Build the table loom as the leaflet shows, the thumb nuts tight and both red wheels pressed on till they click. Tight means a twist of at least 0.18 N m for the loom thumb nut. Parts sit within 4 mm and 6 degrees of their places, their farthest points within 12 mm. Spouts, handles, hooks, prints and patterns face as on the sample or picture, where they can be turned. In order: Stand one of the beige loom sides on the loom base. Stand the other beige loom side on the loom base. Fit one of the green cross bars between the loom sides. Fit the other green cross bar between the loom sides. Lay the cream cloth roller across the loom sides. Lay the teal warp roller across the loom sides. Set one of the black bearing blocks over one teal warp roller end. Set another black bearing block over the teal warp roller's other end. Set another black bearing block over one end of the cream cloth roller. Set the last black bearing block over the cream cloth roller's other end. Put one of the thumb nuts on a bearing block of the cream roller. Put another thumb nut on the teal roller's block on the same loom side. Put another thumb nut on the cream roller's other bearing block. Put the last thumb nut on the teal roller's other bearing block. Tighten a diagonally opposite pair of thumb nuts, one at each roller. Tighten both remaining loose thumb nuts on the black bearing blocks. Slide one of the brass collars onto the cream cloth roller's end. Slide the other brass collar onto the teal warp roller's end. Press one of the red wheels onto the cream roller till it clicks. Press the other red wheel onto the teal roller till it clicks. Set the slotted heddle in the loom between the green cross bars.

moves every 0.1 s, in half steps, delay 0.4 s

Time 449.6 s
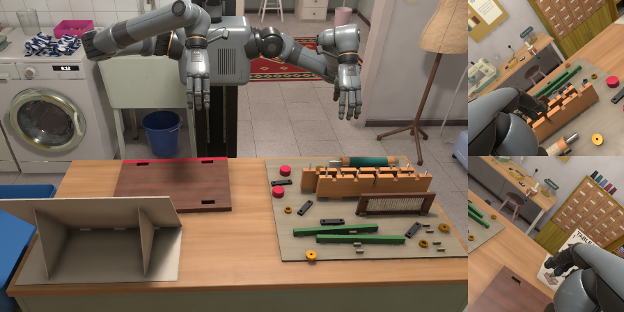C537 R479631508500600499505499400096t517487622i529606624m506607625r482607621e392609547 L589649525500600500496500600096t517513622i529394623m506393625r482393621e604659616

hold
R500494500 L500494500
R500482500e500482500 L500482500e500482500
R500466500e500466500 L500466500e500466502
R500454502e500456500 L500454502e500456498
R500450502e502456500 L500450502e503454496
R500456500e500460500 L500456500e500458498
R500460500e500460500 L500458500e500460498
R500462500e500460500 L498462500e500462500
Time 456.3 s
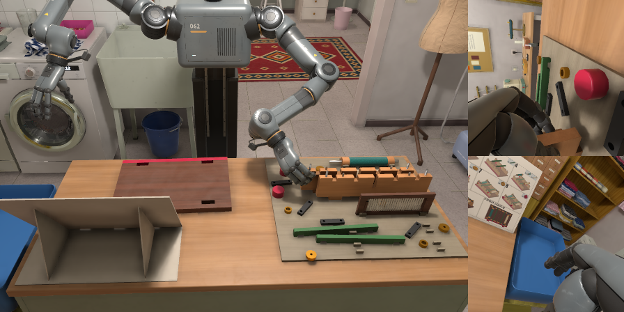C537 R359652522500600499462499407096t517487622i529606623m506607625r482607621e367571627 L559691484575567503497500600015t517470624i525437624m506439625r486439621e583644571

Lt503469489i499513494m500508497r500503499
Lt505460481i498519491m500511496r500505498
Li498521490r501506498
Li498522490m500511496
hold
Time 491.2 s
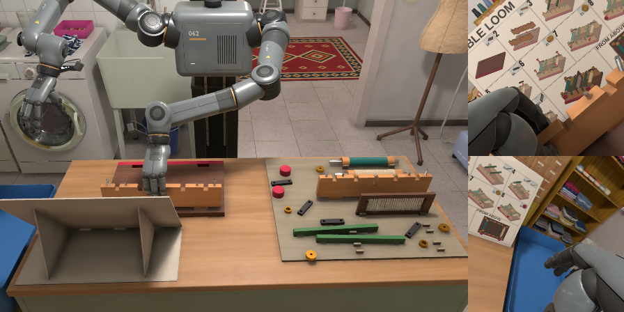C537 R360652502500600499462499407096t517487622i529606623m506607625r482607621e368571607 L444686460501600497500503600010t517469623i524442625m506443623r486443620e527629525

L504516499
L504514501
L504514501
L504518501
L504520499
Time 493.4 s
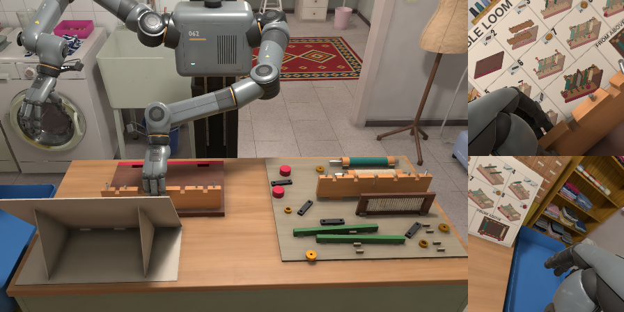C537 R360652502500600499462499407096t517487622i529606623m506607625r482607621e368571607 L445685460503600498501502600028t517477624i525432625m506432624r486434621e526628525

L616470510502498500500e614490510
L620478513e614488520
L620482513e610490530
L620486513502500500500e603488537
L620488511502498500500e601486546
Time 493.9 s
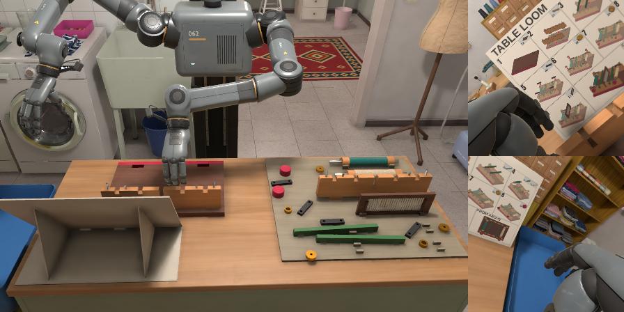C537 R360652502500600499462499407096t517487622i529606623m506607625r482607621e368571607 L463672462502600497501502600033t517478624i526429625m506429624r485429621e543624524

L620490511e594484553
L620492513e589482560
L620492513e583480568
L620494513502498500500e577474572
L620496513e568468575
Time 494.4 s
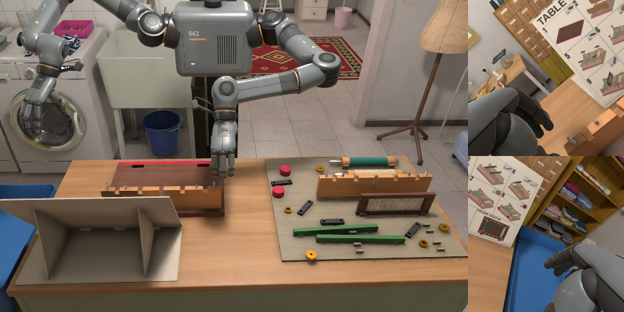C537 R360652502500600499462499407096t517487622i529606623m506607625r482607621e368571607 L496668465501600498499502600032t517478624i526429625m506429624r485429621e573621533

L620498511e559464578
L618498511
L620500513
L620502513502498500500
L620502513
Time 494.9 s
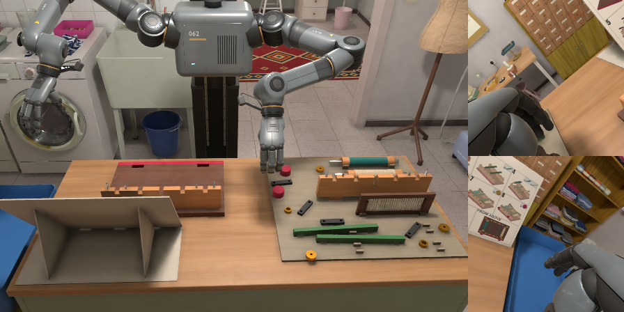C537 R360652502500600499462499407096t517487622i529606623m506607625r482607621e368571607 L529666469501600499498501600032t517478624i526429625m506429624r485429621e596614552

L618504511
L618506511
L620510513500498502500
L618514513
L616518512502500500500
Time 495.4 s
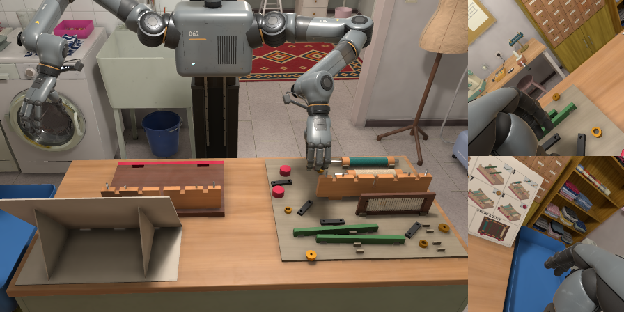C537 R360652502500600499462499407096t517487622i529606623m506607625r482607621e368572607 L562667473501600500497500600032t517478624i526429625m506429624r485429621e606604573

L608524511
L596530509500498500500
L566532506500498500500
L536530504
L512518502
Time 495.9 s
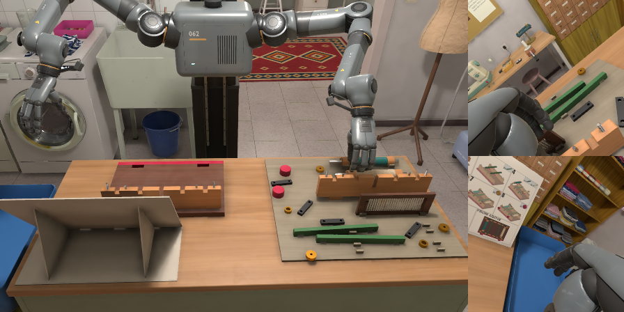C537 R360652502500600499462499407096t517487622i529606623m506607625r482607621e368572607 L594670476500600500497500600032t517477624i526429625m506429624r485429621e608596585

L502506500
hold
hold
L501514504
L503528507500498500500e500502498
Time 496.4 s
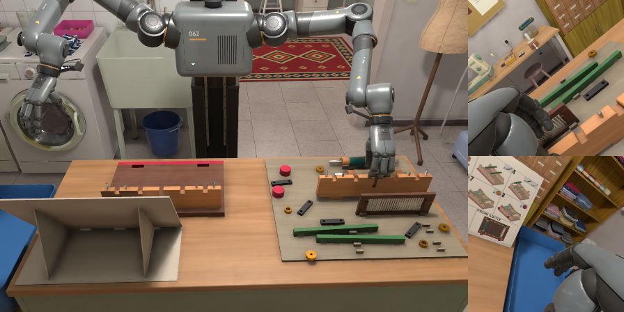C537 R360652502500600499462499407096t517487622i529606623m506607625r482607621e368571607 L607677477499600501496499600032t517477624i526429625m506429624r485429621e608598586

L501534504e500506490
L500534500
L500534500
L500528500
L500514500
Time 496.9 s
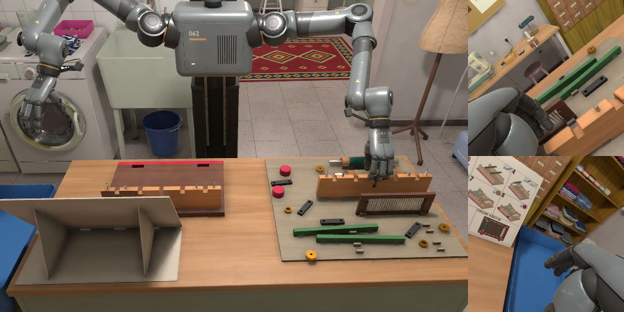C537 R360652502500600499462499407096t517487622i529606623m506607625r482607621e368571607 L607681478500600501495499600032t517477624i526429625m506429624r485429621e608598585

hold
hold
Lt500497500i500504500m500502500r500502500
Lt500495500i499506500m500504500r500504500
Lr500504500
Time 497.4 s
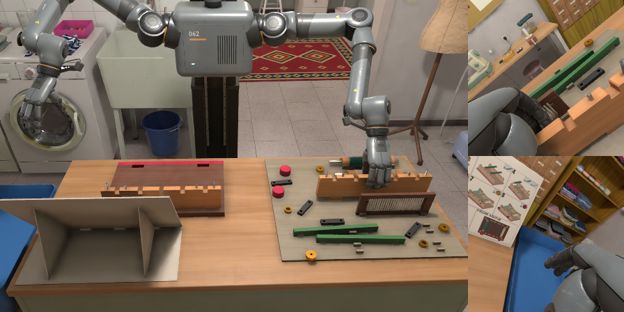C537 R360652502500600499462499407096t517487622i529606623m506607625r482607621e368571607 L607688478500600501495499600032t517477624i526429625m506429624r485429621e609601583

Lt500496500i499506500m500504500r500504500
Lt500496500i499506500m500504500r500504500
Li499506499m500504500r500504500
Lt499496500i499507499m500504500r500504500
Lt499496500i500502500m500504500r500504500
Lt500501500m500504500r500504500
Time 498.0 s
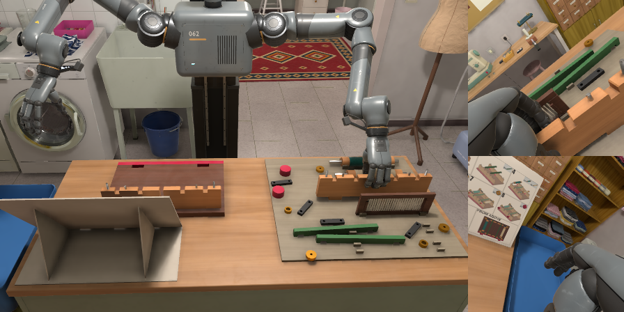C537 R360652502500600499462499407096t517487622i529606623m506607625r482607621e368571607 L607688478500600501495499600022t517473624i525435625m506433624r486433621e609601584

Lm500504501r500504500
Lt500498499i500503499m500499500r500505500
Lt501482495i499510497m500502499r501506500
Lt503468488i499517493m500506496r500503499
Lt505459481i498522490m500510495r500506498
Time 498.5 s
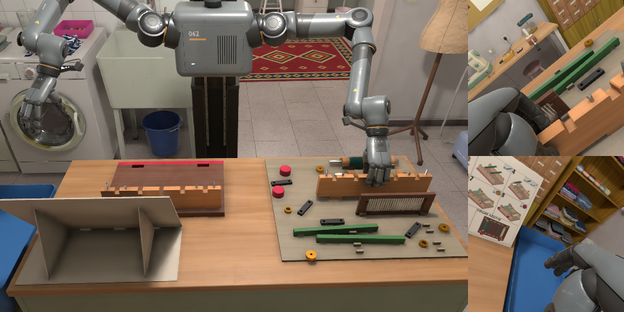C537 R360652502500600499462499407096t517487622i529606623m506607625r482607621e368571607 L607688478500600501495499600015t517470624i525440625m506439624r486439621e609601584

Lr501508497
Li498523489r501507497
hold
hold
L498478500t506462481
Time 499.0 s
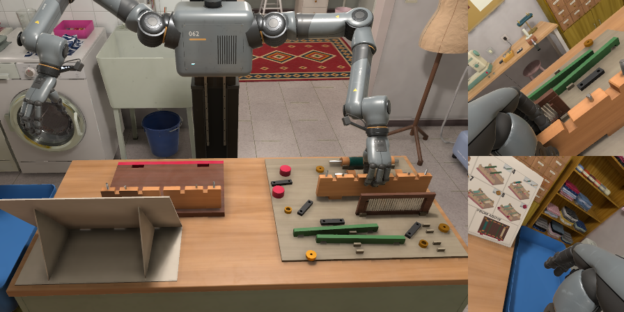C537 R360652502500600499462499407096t517487622i529606623m506607625r482607621e368571607 L607688478500600501495499600011t516468623i525441625m506441624r486441621e609601584

L491452503500504500500
L470428507500518498500
L445420515500532498500
L424424519500544500500
L413438523500550500500
L411450523500552500500
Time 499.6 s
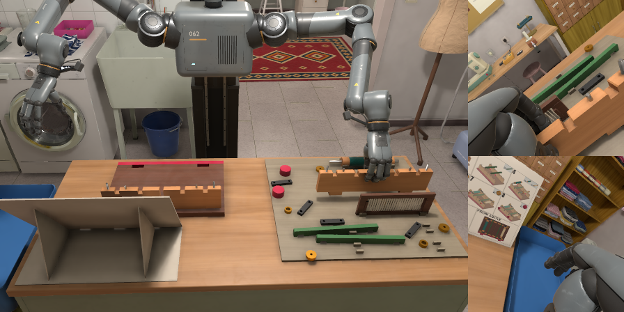C537 R360652501500600499462499407096t517487622i529606623m506607625r482607621e368571607 L606681479500600501498499600010t516468623i525441625m506441624r486441621e608599585

L411458521500552500500
L411466521502552500500
L411470523502552502500
L411476523500554502500
L409478522500554500500
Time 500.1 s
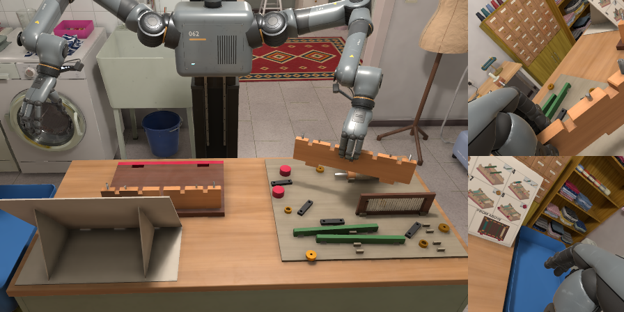C537 R360652502500600499462499407096t517487622i529606623m506607625r482607621e368571607 L586665483500600500536500593010t516468623i525441625m506441624r486441621e607591590

L409484522502552500500
L411486521500552500500
L411488521500552500500e496514457
L411492523500550502500
L411496523500550502500
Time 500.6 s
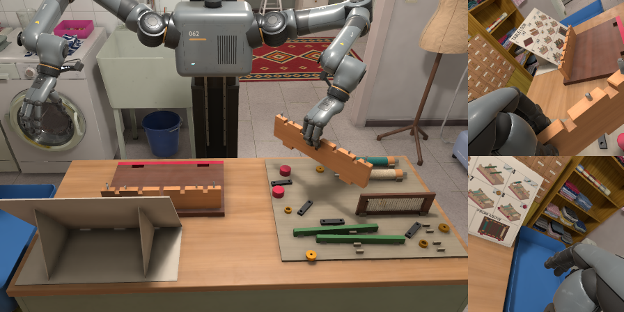C537 R360652502500600499462499407096t517487622i529606623m506607625r482607621e368571607 L560658490500600501579499561010t516468623i525441625m506441624r486441621e607591586

L413498521502552500500
L413500521500552500500
L413504521500550500500
L413506521500550500500
L413508523500550502500e458530426
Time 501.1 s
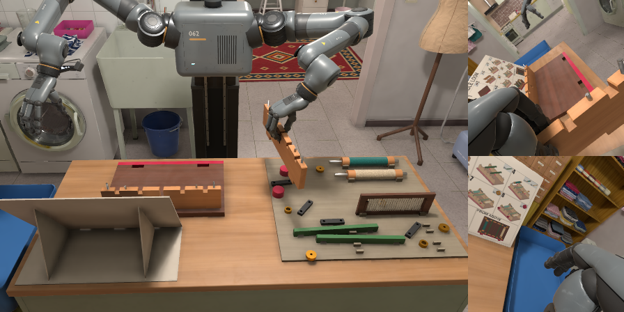C537 R360652502500600499462499407096t517487622i529606623m506607625r482607621e368571607 L535656496500600501599500516010t516468623i525441625m506441624r486441621e606597573

L413512523500550502500e452524426
L413516523500550500500e438524426
L413516523500550500500
L411518521500550502500
L411522521498550502500
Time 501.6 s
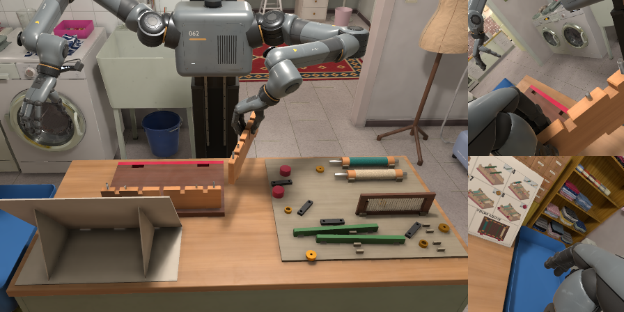C537 R360652502500600499462499407096t517487622i529606623m506607625r482607621e368571607 L511658502500600501595501467010t516468623i525441625m506441624r486441621e597606554

L413524523498552500500
L413528523500552500500e402518448
L413532523500550502500t506463482m500509496r501508497e394514455
L413534523500550502500
L415536523498550500500
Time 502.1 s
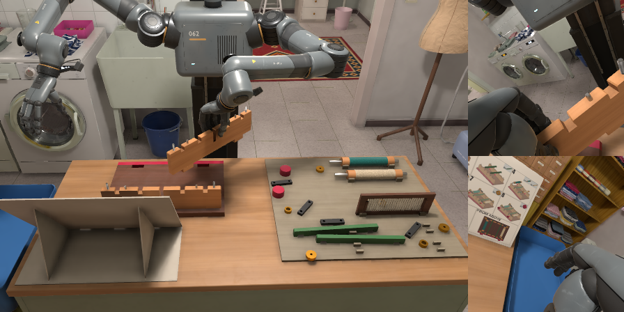C537 R360652502500600499462499407096t517487622i529606623m506607625r482607621e368571607 L487664508500600501568501427010t516468623i525441625m506441624r486441621e578614534

L417540522498548500500
L425542519500542502500
L446536517500530502500
L468526511498518502500
L487512504498508502500
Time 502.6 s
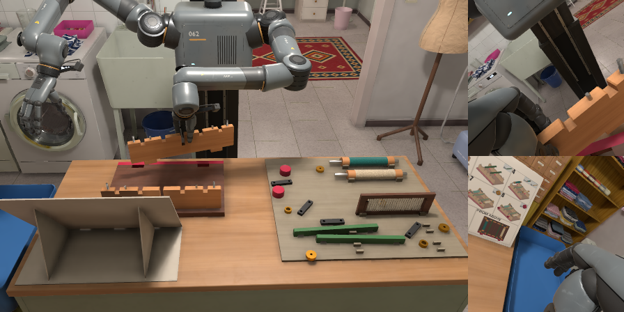C537 R360652502500600499462499407096t517487622i529606623m506607625r482607621e368572607 L463674514501600501525501403010t517468623i525441625m506441624r486442621e548619523

L500502500500502502500
L502498500
hold
L500498500500500500500
L500500498
